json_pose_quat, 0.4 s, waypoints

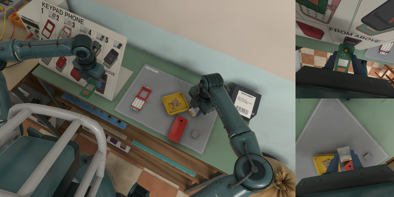R 539 -213 53, 1 -1 -100, -56 -83 0, 35. L 419 215 104, 0 0 -100, 1 -100 0, 44. Base. Camera 81 -170 826, 46 18 -87, 46 -88 6
{"right": {"position": [0.539, -0.213, 0.053], "rotation": [0.001, 0.957, -0.291, 0.006], "gripper": 0.035}, "left": {"position": [0.419, 0.215, 0.104], "rotation": [0.001, -1.000, -0.004, -0.001], "gripper": 0.044}, "base": [0.000, 0.000, 0.000]}

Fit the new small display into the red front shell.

{"right": {"position": [0.519, -0.049, 0.052], "rotation": [0.000, 0.996, -0.092, 0.005], "gripper": 0.029}, "left": {"gripper": 0.035}}
